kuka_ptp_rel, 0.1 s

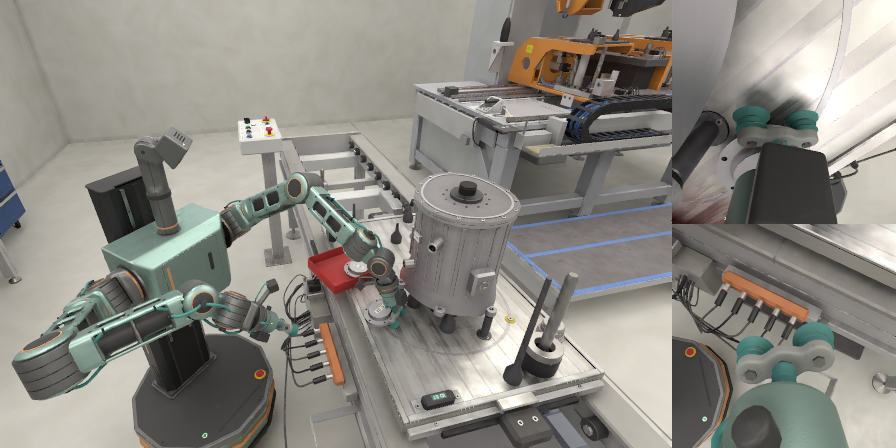R joints 118 39 83 111 46 -16 89, 532 -46 114, 25 64 -72, 97 -12 23, 40. L joints 128 7 21 69 25 -36 -22, 734 212 23, 36 -4 -93, -13 -99 0, 40. Torso joints 443. Camera 994 -561 830, -45 73 -51, 86 52 -1

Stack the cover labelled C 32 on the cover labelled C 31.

R: PTP_REL {A1 0.02, A2 -0.03, A3 0.00, A4 -0.11, A5 0.02, A6 -0.09, A7 -0.03}
L: PTP_REL {A1 0.07, A2 1.12, A3 1.06, A4 1.02, A5 0.80, A6 0.47, A7 -3.31}
